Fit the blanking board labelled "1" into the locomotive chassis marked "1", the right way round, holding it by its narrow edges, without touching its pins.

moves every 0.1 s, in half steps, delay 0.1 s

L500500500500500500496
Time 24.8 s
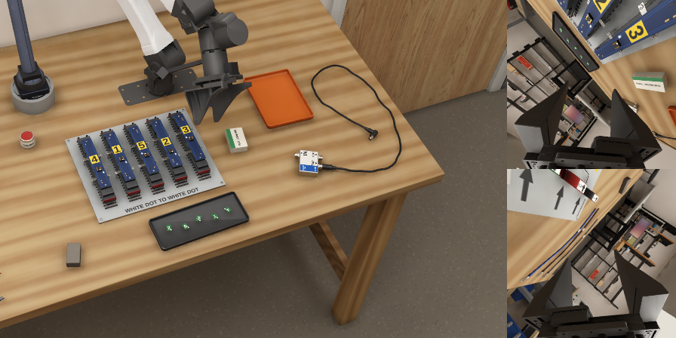C551 R357854492574548453567439542075 L509854564519562424559554560075

L501500493502498507500
L501502480504496517489
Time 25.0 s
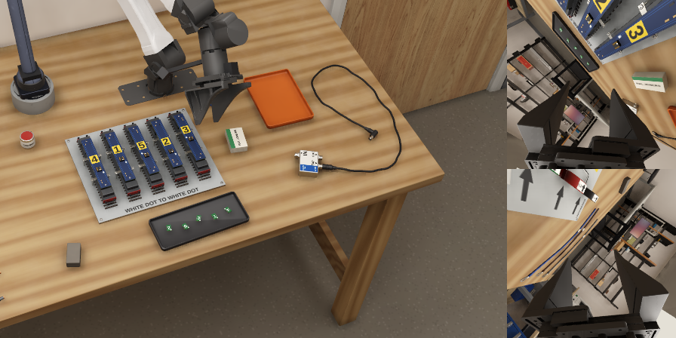C551 R357854492574548453567439542075 L509854564519562424559555560071

L505506457508490536500
L509516431513484559486
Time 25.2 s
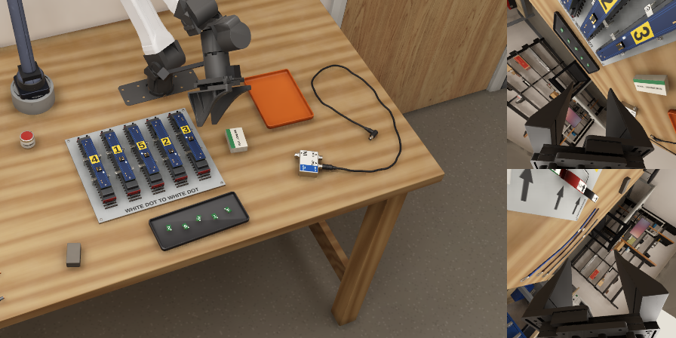C551 R357854492574548453567439542075 L509854562517564425556556561060

L514526410520476575500
L516534398528470584487
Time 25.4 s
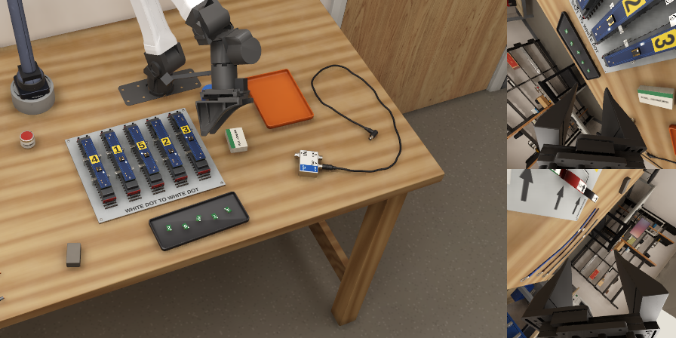C551 R357854492574548453567439542075 L510855556509569428542563565046

L516542392536466587500
L513548395542464586493
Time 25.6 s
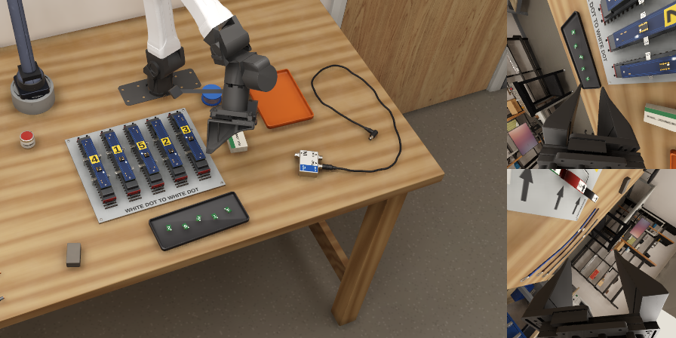C551 R357854492574548453567439542075 L512859544492577436512564576033

L510552403547462580500
L512556410551462576500
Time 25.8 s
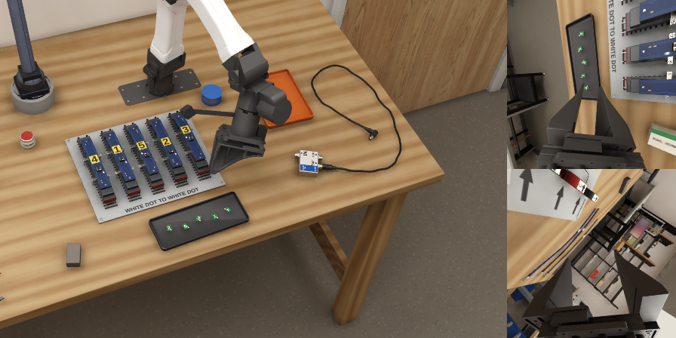C551 R357854492574548453567439542075 L514863534478581445486553584026

L510556424550466564500
L507554443544472551500
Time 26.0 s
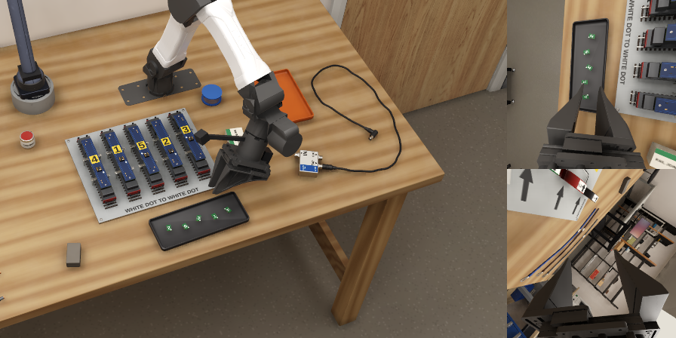C551 R357854492574548453567439542075 L515867528468582453469538587026

L503544463535480536500
L500532479524488524500
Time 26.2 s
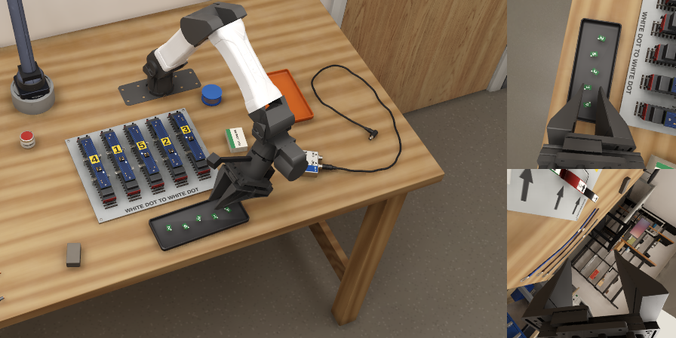C551 R357854492574548453567439542075 L515874521456582463454514588026

L498518490514492512500
L498510496506496505500
